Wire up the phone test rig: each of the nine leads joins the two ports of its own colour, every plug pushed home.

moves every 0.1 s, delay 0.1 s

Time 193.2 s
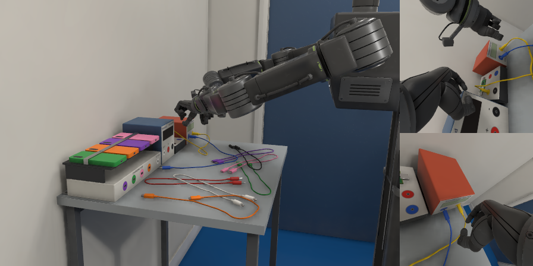C513 R504583644497599487487513598006t515526591i515553592m505537562r492534555l482532550e582515632 L483569601448582523529542414006t514474590i515448591m505464562r492466556l482467550e525530498

R494517501497533510500e480502488
R495517501498529509500e482503488
R495517500499524507500
R495516499499517505500
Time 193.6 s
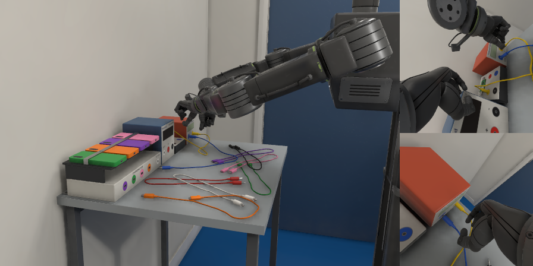C513 R501590645481597488523516596006t515526591i515553592m505537562r492534555l482532550e576515628 L483569601448582523529542414006t514474590i515448591m505464562r492466556l482467550e525530498

R495516499499511503500
R496515498
R496514498500502501500
R497511498
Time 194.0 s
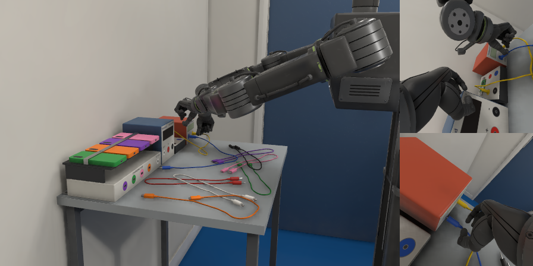C513 R499596645479597488529518594006t515526591i515553592m505537562r492534555l482532550e573519625 L483569601448582523529542414006t514474590i515448591m505464562r492466556l482467550e525530498

R498508498
R499504498
hold
hold
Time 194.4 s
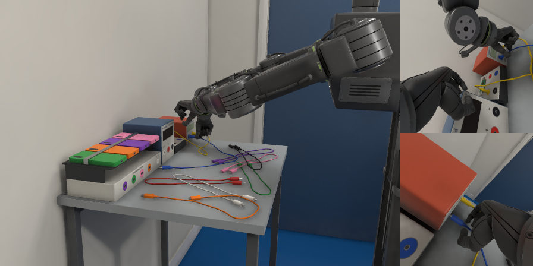C513 R499598645478597488529518594006t515526591i515553592m505537562r492534555l482532550e572520623 L483569601448582523529542414006t514474590i515448591m505464562r492466556l482467550e525530498

hold
Rt500502500i500496500
Rt500503500i501495500
R500498499i501495500
R500497499t500503500i501495500
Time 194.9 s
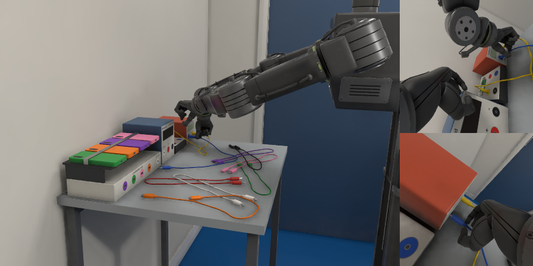C513 R499598645478597488529518594002t515528591i516549592m505537562r492534555l482532550e571520623 L483569601448582523529542414006t514474590i515448591m505464562r492466556l482467550e525530498

R499497499t500503500i500495500
R499497499t500503500i500495500
Rt500499499i500499499
Rt501503497i501496497m500500499
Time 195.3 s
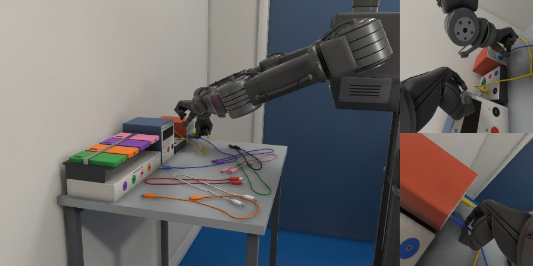C513 R498597645478597488529518594000t514529591i516546592m505537562r492534555l482532550e571520623 L483569601448582523529542414006t514474590i515448591m505464562r492466556l482467550e525530498

Rt501508495i502492494m500500497r500500498l500500498
Rt502512494i502489493
Rm500500497r500500497l501500498
Rm500500497l501500498
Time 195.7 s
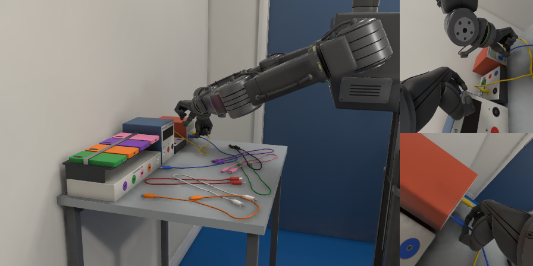C513 R498597645478597488529518594000t515532589i517545591m505537559r492534553l482532548e571520623 L483569601448582523529542414006t514474590i515448591m505464562r492466556l482467550e525530498

R500498499i501489494r500500498
R498498499m500500497r500500498l500500498
R496498499r500500498l500500498
R495498500
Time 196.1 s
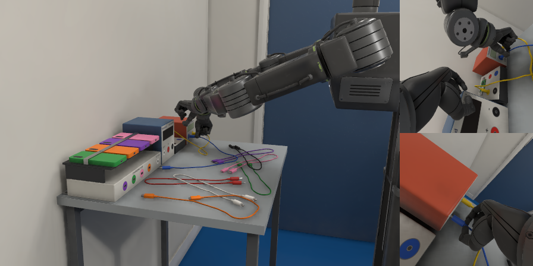C513 R498597645478597489529518594000t514532590i516545592m505537556r492534551l483533545e571520622 L483569601448582523529542414006t514474590i515448591m505464562r492466556l482467550e525530498

R495499500t502511495m500500498r500500498l500501498
R494500499
R493500498
R493499497m500501498r499501498l500501499
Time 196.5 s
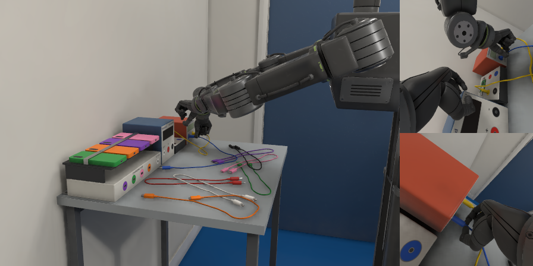C513 R497597645478597489530518594000t514532590i516545592m505537554r492534549l482533544e569521621 L483569601448582523529542414006t514474590i515448591m505464562r492466556l482467550e525530498

R495498497
R496497498
hold
Ri502487492r500501499l500501500
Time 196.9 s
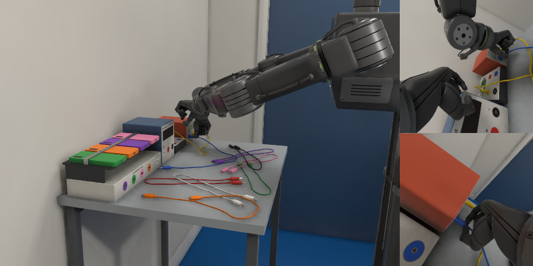C513 R497597645478597489530518594000t513532590i516545592m505538552r491534548l482534543e569521620 L483569601448582523529542414006t514474590i515448591m505464562r492466556l482467550e525530498

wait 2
R498499498t502509495i502489493m500500501r500501500 L497499492501499499500
R499499498t502503498i501496497m500499504r500499503l501499503 L494497482502497498500
R501499498t501496500i499504499m500497507r500499507l501497504 L487495465503494496500
R502498498t501494501i499507500m500499506r500499505l500499504 L482493450504492494500e484503455
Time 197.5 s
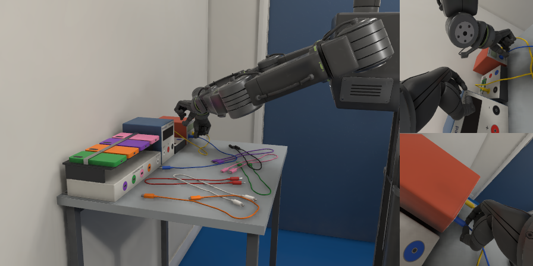C513 R496597645478597489529518594000t514531590i516547592m505536556r492534550l482534545e569521621 L481568596449583523532543416006t514474590i515448591m505464562r492466556l482467550e523531493

R503497498t501493501i499507500m500500505l500499502 L477491437506490493500e483503444
R505495499t500496501i499506500m500501503r500500502l500500501 L475489429506489492500e485501438
R509488498501499500500i500502499l500500501 L474488424507488491500e490501435
R512481497501497500500m500500502l500500501 L474488423507487491500e494498436
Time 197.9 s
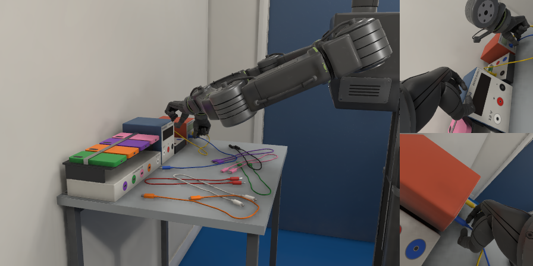C513 R497596645478597489529518594007t514526591i515554592m505536561r492534553l482533548e571520623 L474566578453585522544545422006t514474590i515448591m505464562r492466556l482467550e518531472

R513478492501492500500i500499500r500500502l500500501 L473488423507487491500e498495436
R513479485500486501500l500500501 L473489423506487491500e500492440
R511482476501478501500l500500501 L473490423506487491500e504490441
R509485470501471502500i500499500 L473489424506488491500e506488445
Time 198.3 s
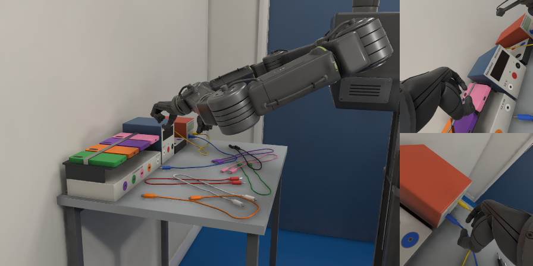C513 R501589641479597487515516597007t514525591i515554592m505536562r492534555l482533549e578515629 L464562549459588523561545435006t514474590i515448591m505464562r492466556l482467550e518529451

R508488466501466502500l501500501 L476490431506489492500e508487452
R507489464501464502500 L479491441505490493500
R507489463501464502500 L485493457504493495500
R507489463501464502500 L490495471503495496500
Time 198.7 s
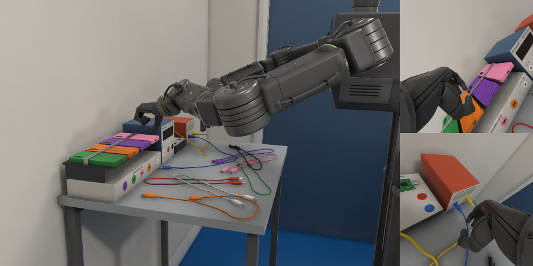C513 R503586631483597482481515597006t514525591i515553592m505536562r492534556l482533550e586512634 L457560530464590524571543445006t514474590i515448591m505464562r492466556l482467550e520526437

R507490464501464502500e514490508 L495497484
R506490464501464502500
R506491463501464502500
R507492463501464502500
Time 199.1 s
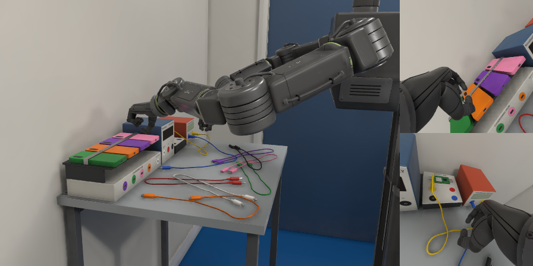C513 R506582617490597478438512578006t514525591i515553592m505536562r492534556l482533550e590510636 L455559525466591525574542448006t514474590i515448591m505464562r492466556l482467550e521525434

R507495462500464502500
R507496462500464502500
R507498462499464503500
R506498461499464503500e498496500
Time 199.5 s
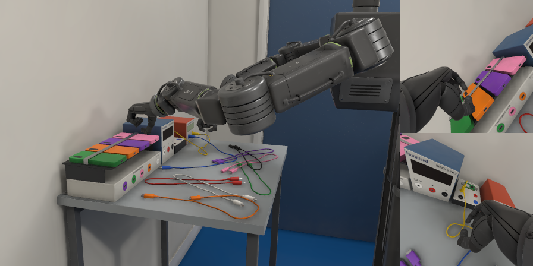C513 R508581604498597476412510546006t514525591i515553592m505536562r492534556l482533550e593509637 L455559525466591525574542448006t514474590i515448591m505464562r492466556l482467550e521525434

R506499461499465503500e492494498
R507499461499465502500
R507499461499464502500
R507499461498464502500
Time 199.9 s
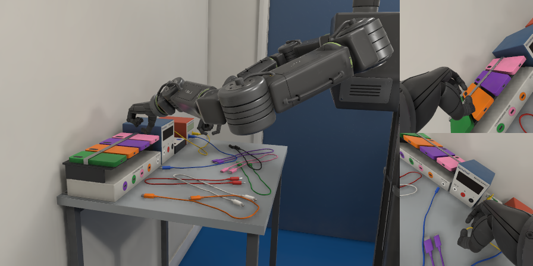C513 R510581591506597476400507506006t514525591i515553592m505536562r492534556l482533550e590507637 L455559525466591524574542448006t514474590i515448591m505464562r492466556l482467550e521525434

R506499461498464502500
R506500461497464502500
R506500461497464501500
R506501462498464501500
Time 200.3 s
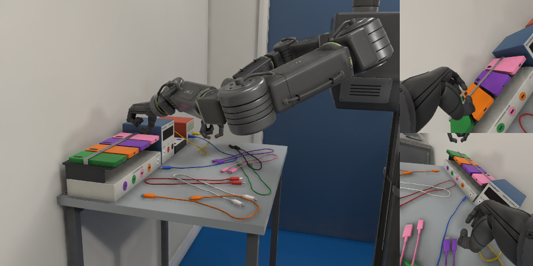C513 R512581578514596477407505465006t514525591i515553592m505536562r492534556l482533550e584505634 L455559525466591524574542448006t514474590i515448591m505464562r492466556l482467550e521525434

R507502461498464501500
R507505461497464501500
R507508462497464501500
R507511463497464500500
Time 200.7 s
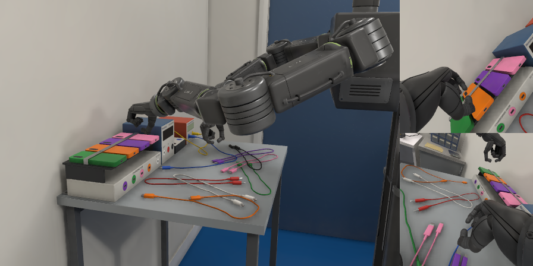C513 R514583566522596483429503430006t514525591i515553592m505536562r492534556l482533550e576511629 L455559525466591524574542448006t514474590i515448591m505464562r492466556l482467550e521525434

R507513463497464500500
R506514463497464500500e470522469
R506514463497464500500e467520464
R507514463497464500500e468519461
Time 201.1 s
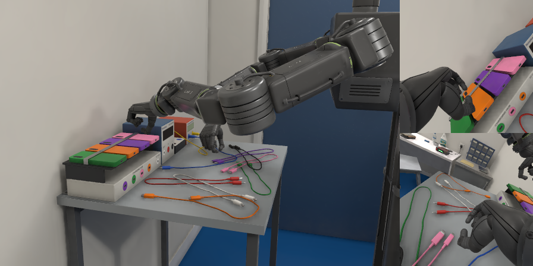C513 R516587555527596489459501409006t514525591i515553592m505536562r492534556l482533550e567518620 L455559525466591524574542448006t514474590i515448591m505464562r492466556l482467550e521525434

R507513463497464499500e469518457
R507513465497465499500e471517454
R506511468498468500500
R506510473498473500500
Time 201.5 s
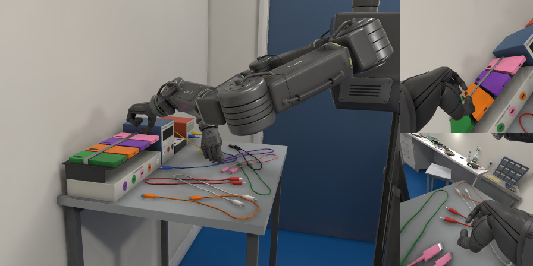C513 R518592543531595498499498400006t514525591i515553592m505536562r492534556l482533550e557524605 L455559525466591524574542448006t514474590i515448591m505464562r492466556l482467550e521525434

R505507480499480500500
R504505487499487500500
R503502493
hold
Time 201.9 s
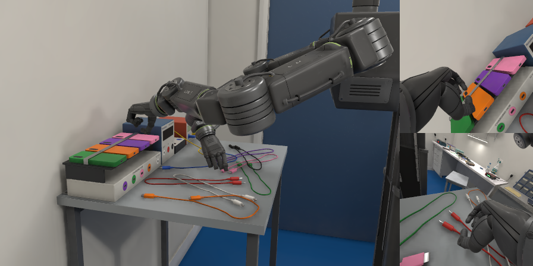C513 R519594537531595503522496403006t514525591i515553592m505536562r492534556l482533550e553526597 L455559525466591525574542448006t514474590i515448591m505464562r492466556l482467550e521525434

R501499500500499500500
hold
hold
hold
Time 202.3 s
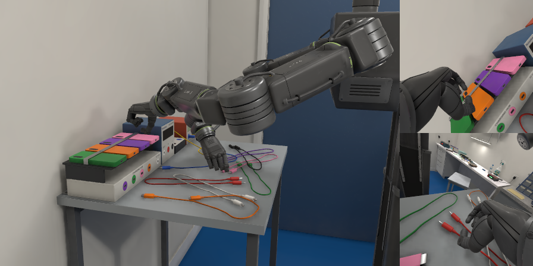C513 R519594537531595504524496403006t514525591i515553592m505536562r492534556l482533550e553526597 L455559525466591525574542448006t514474590i515448591m505464562r492466556l482467550e521525434

hold
hold
R502500501 L502499501
R502501502 L502500502
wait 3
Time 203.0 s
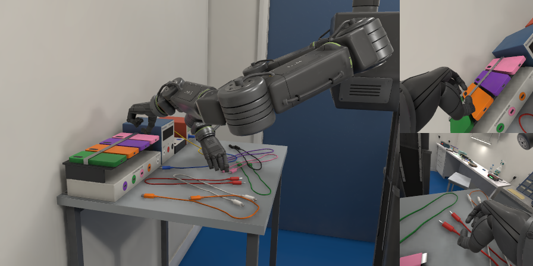C513 R519595537531595504523496403006t514525591i515553592m505536562r492534556l482533550e553526597 L455559525466591525574542448006t514474590i515448591m505464562r492466556l482467550e521525435

hold
R505506502500503501500
R509513504500505501500
R510519505500506500500
R509521505500505500500
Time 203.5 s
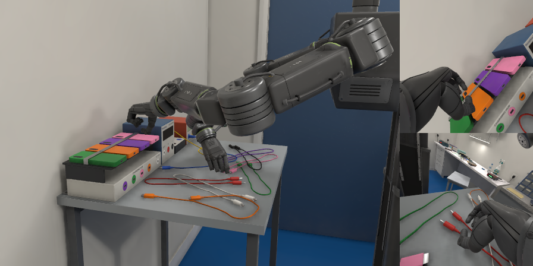C513 R520597538531595503520497402006t514525591i515553592m505536562r492534556l482533550e555528599 L455559525466591525574542448006t514474590i515448591m505464562r492466556l482467550e521525435

R506518503
R504513502
R502507500
R501503500
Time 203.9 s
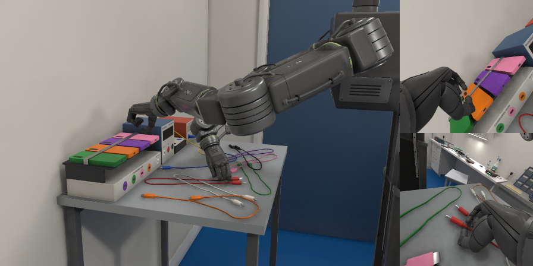C513 R522603538531595502517496401006t514525591i515553592m505536562r492534556l482533550e556531599 L455559525466591525574542448006t514474590i515448591m505464562r492466556l482467550e521525435

hold
Rt500502500i500497500
Rt500504500i501495500
hold
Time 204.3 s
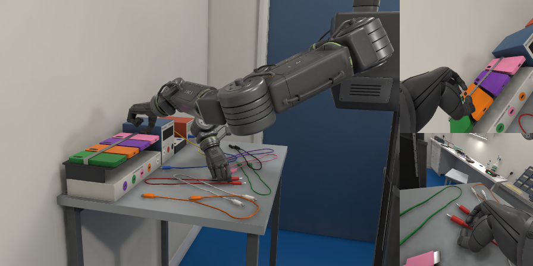C513 R522603539531595502517497401004t515527590i515551592m505536562r492534556l482533550e556531598 L455559525466591525574542448006t514474590i515448591m505464562r492466556l482467550e521525435

Ri501495500
Rt499502500i500495500
Rt499502501i500495500
Rt499503501i500496500
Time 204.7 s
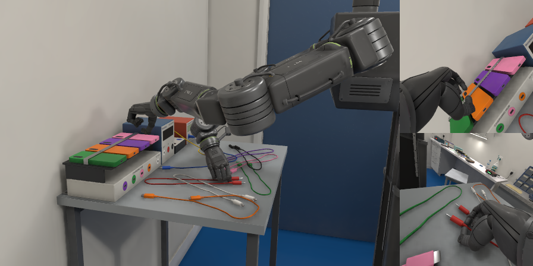C513 R522603538531595502517497401000t515529590i516545592m505536562r492534556l482533550e556531598 L455559525466591525574542448006t514474590i515448591m505464562r492466556l482467550e521525435

Rt500501500i501498499
Rt500504498i501495497m500500498r500500498l500500498
Rt500504498m500500497
Rr500500497
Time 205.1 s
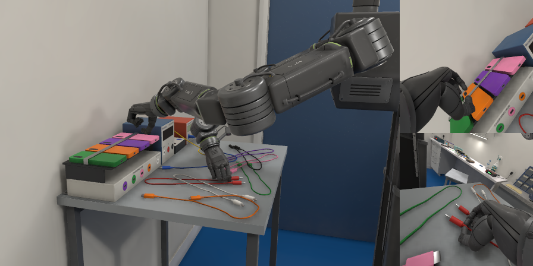C513 R522603538531595502517497401000t515530590i516544592m505536561r492534555l482533549e556531598 L455559525466591525574542448006t514474590i515448591m505464562r492466556l482467550e521525435

Rm500500497l500500498
Rm500500497r500500498
Rr500500498l500500498
Rm500500497r500500498l500501498
hold
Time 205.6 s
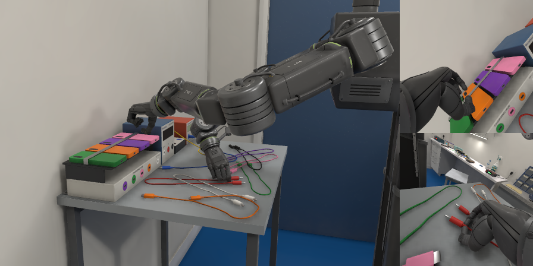C513 R522603538531595502517497401000t515530590i516544592m506536555r492534551l482534545e556531598 L455559525466591525574542448006t514474590i515448591m505464562r492466556l482467550e521525435

Rr500500498l500501498
R502500500
Rm500501499r500501498
R502498500
R502495500e497495501
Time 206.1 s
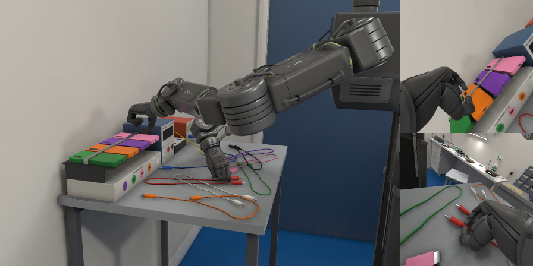C513 R522603538531595502517497401000t515530590i516544592m506537555r492535549l482534544e556531599 L455559525466591525574542448006t514474590i515448591m505464562r492466556l482467550e521525435

R500486503500501502500r500501499
R498474508500503504500t500502499i500497498m500500501r500501500l500500501
R493461518500507509500r500500501
R487451530501513516500m500500502
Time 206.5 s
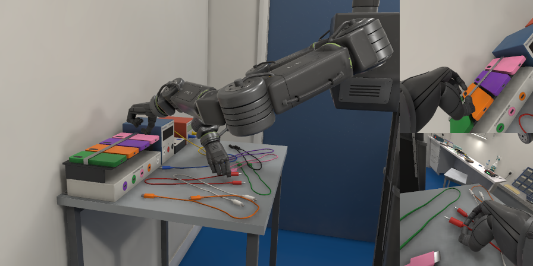C513 R521597541527596501514498401000t515530590i516544592m506537555r492536549l482534544e557526605 L455559525466591525574542448006t514474590i515448591m505464562r492466556l482467550e521525434

R483446540501517522500r500499502l501500501e527460554
R481443546501519525500
R480443548501520526500t500503499
R480445549502521527500i501496498
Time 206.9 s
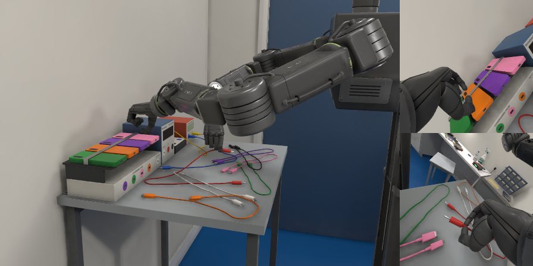C513 R512576557496600501490500401000t514530590i516544592m506537556r492535551l482534545e568513623 L455559525466591525574542448006t514474590i515448591m505464562r492466556l482467550e521525434

R481452552503521527500t501504499r499501499 L503500503
R483461556505521527500m500500499l500500499e545475531 L506502509
R486472562507520526500t501505498i501496498m500500498r500501498 L512507521
R488484568509520525500 L519513536
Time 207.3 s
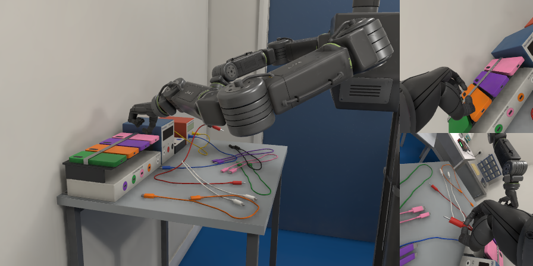C513 R506564574470595509469499405000t515530590i516544592m506537556r491535550l482534545e583504634 L456560528466591524574542448006t514474590i515448591m505464562r492466556l482467550e521526436

R488494571511521525500l500500499 L526518550e496521539
R485500571513521524500 L531521560e498524548
R479505568515521523500i500495497 L534523565e500524554
R472510564517521522500 L535524567
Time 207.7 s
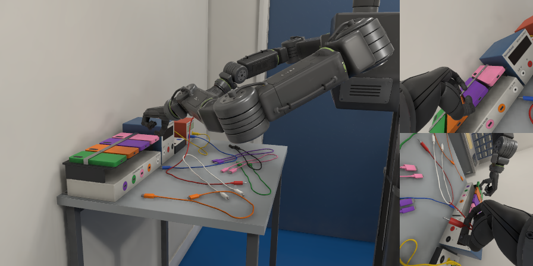C513 R499563601449579535444500417000t514530590i516544592m506537554r492536549l482534544e596505639 L467568549466591524574542448006t514474590i515448591m505464562r492466556l482467550e520534451

R463515560519521521500 L535524567
R455517556520521520500 L535524566
R451519553521521519500 L535523566e516516564
R449520551521521519500 L535523566e519511565
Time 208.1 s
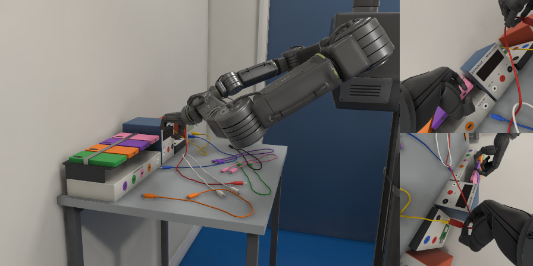C513 R486567620445559559428502430000t514530590i516544592m506537554r492536549l482534544e593517635 L477575569466591524574542448006t514474590i515448591m505464562r492466556l482467550e524541471

R453522547519520517500 L533521561e521507563
R460522539516517515500 L530519554e518500557
R471522529513513511500 L524515542e513493546
R482522517509509507500 L517509529e508490534
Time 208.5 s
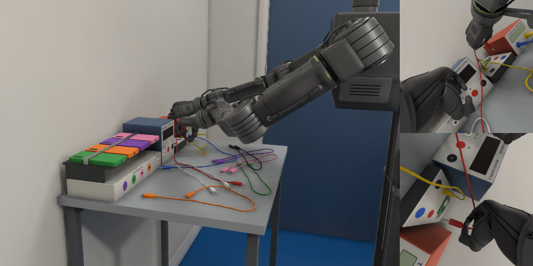C513 R472573635450536579416500446000t514530590i516544592m506537554r492536549l482534544e583531625 L487582589466591524574542448006t514474590i515448591m505464562r492466556l482467550e530542491

R491519508 L510505517e505492522
R496515502503503502500
R499509500t501504499i501496498 L503500502
Rt501502499i501497499m500500501l500500501
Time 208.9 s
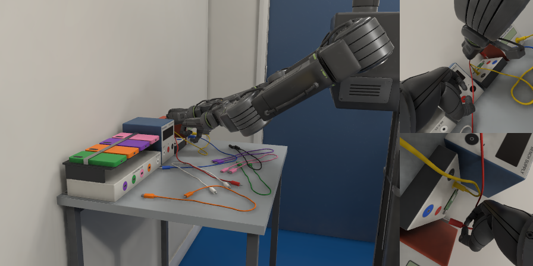C513 R469579638453531583413500450000t514530590i516544592m506537554r492536549l482534544e579536620 L489584593465591524574542448006t514474590i515448591m505464562r492466556l482467550e531540496

Rr500499501
Rm500500502
Rt500503499i500497498r500499502l501500501
hold
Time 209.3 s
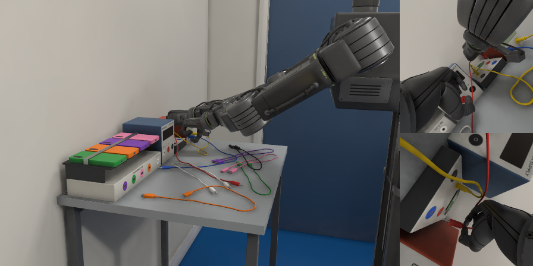C513 R469579638453531583413500450000t514529590i516544592m506537556r492535550l482534545e579537620 L489584593466591524574542448006t514474590i515448591m505464562r492466556l482467550e531540496

hold
hold
hold
R500498497 L500499497
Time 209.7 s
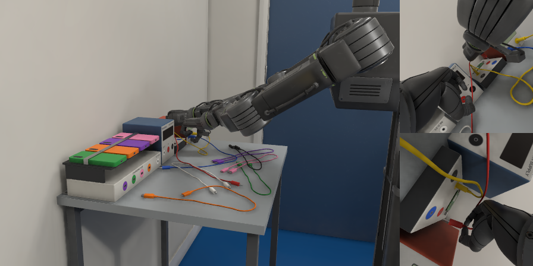C513 R469579638453531583413500450000t514529590i516544592m506537556r492534551l482534545e579537620 L489584593466591524574542448006t514474590i515448591m505464562r492466556l482467550e531540496

hold
hold
hold
hold
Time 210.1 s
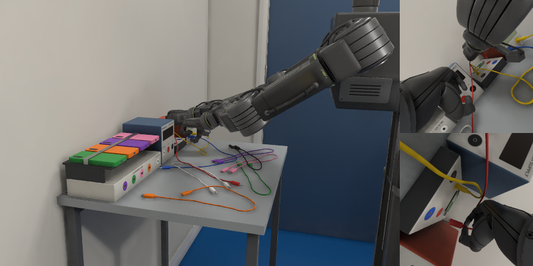C513 R469579637453531583413500450000t514529590i516544592m506537556r492534551l482534545e579537619 L489584593466591524574542448006t514474590i515448591m505464562r492466556l482467550e531540495

hold
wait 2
R501499499499500502500
R501500499498500504500
R500501499497500508500
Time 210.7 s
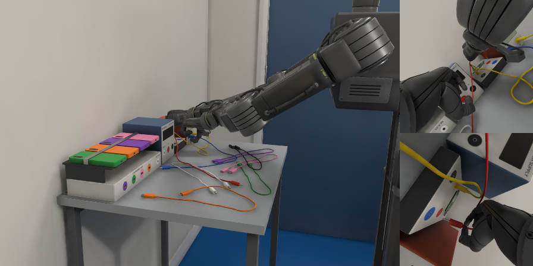C513 R469579637452531582413499450000t514529590i516544592m506537556r492534551l482534545e579537619 L489584593466591524574542448006t514474590i515448591m505464562r492466556l482467550e531540495

R500502500496500512500
R500504500496500513500
R500503500496500511500
R500502499497500508500
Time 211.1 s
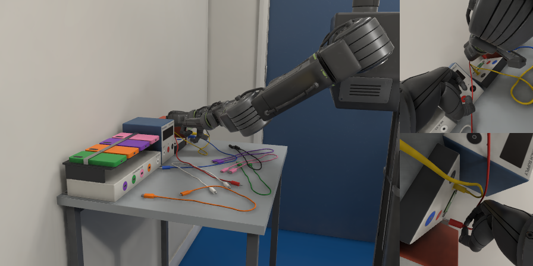C513 R468581638448528581414484451000t514529590i516544592m506537556r492534551l482534545e581542616 L489584593466591524574542448006t514474590i515448591m505464562r492466556l482467550e531540495

R501500499499500504500
hold
hold
hold
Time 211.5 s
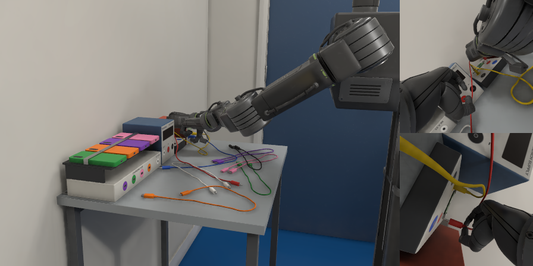C513 R468581638447527581415481451000t514529591i516544592m506537556r492534551l482534545e581544615 L489584593466591524574542448006t514474590i515448591m505464562r492466556l482467550e531540495

hold
R501499498501500501500
hold
hold
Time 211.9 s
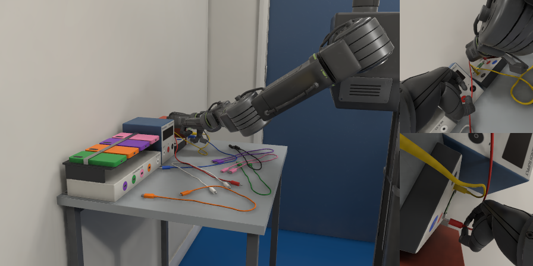C513 R468581638447526581415480451000t514529591i516544592m506537556r492534551l482534545e581544615 L489584593466591524574542448006t514474590i515448591m505464562r492466556l482467550e531540495

R501500499
R501501499501500500500
R501502499
R501503498
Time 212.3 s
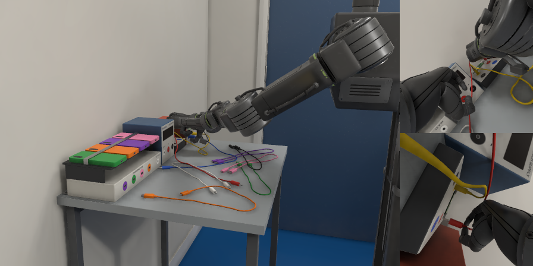C513 R468582638447526581415480451000t514529591i516544592m506537556r492534551l482534545e580544614 L489584593466591524574542448006t514474590i515448591m505464562r492466556l482467550e531540495

R501503498
R501502499
R501502499
R501503499
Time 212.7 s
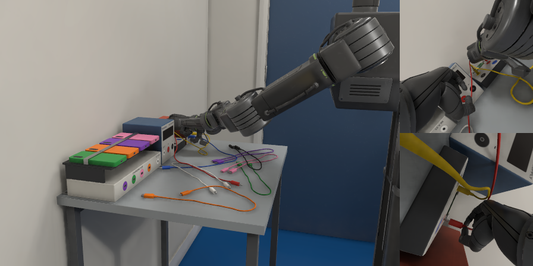C513 R468583638447526581415481451000t514530590i516544592m506537556r492534551l482534545e580545613 L489584593466591524574542448006t514474590i515448591m505464562r492466556l482467550e531540495

R501503499499500500500
R501503499 L500500499
hold
Rt502504499i501496498
